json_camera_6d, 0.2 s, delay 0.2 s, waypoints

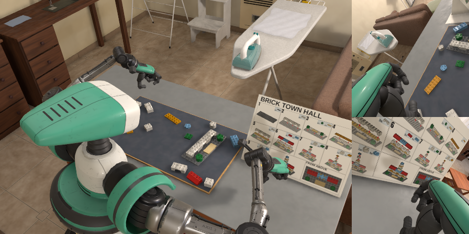R 368 236 1308, 8 76 64, 88 -36 32, 19, tips 17 23 106, 17 70 108, 6 43 74, -10 40 66, -21 39 60. L -122 -141 1592, 8 76 64, -91 32 -27, 21, tips 16 -22 106, 17 -72 106, 6 -43 73, -10 -40 65, -22 -39 59. Base. Camera 1148, -8 -76 -64
{"right": {"position": [0.368, 0.236, 1.308], "rotation": [-0.477, -0.538, 0.695, 0.875, -0.363, 0.320], "gripper": 0.019, "thumb": [0.017, 0.023, 0.106], "index": [0.017, 0.070, 0.108], "middle": [0.006, 0.043, 0.074], "ring": [-0.010, 0.040, 0.066], "little": [-0.021, 0.039, 0.060]}, "left": {"position": [-0.122, -0.141, 1.592], "rotation": [0.410, 0.565, -0.716, -0.909, 0.320, -0.268], "gripper": 0.021, "thumb": [0.016, -0.022, 0.106], "index": [0.017, -0.072, 0.106], "middle": [0.006, -0.043, 0.073], "ring": [-0.010, -0.040, 0.065], "little": [-0.022, -0.039, 0.059]}, "base": [0.000, 0.000, 0.000]}

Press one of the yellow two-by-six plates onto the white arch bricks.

{"right": {"position": [0.369, 0.236, 1.308], "rotation": [-0.477, -0.538, 0.695, 0.875, -0.367, 0.316], "gripper": 0.019, "thumb": [0.018, 0.023, 0.107], "index": [0.017, 0.071, 0.108], "middle": [0.006, 0.043, 0.074], "ring": [-0.010, 0.040, 0.067], "little": [-0.021, 0.039, 0.060]}, "left": {"position": [-0.148, -0.116, 1.634], "rotation": [0.403, 0.567, -0.719, -0.912, 0.316, -0.262], "gripper": 0.026, "thumb": [0.016, -0.018, 0.107], "index": [0.016, -0.075, 0.107], "middle": [0.006, -0.043, 0.074], "ring": [-0.010, -0.040, 0.066], "little": [-0.021, -0.038, 0.060]}, "base": [0.000, 0.000, -0.001]}
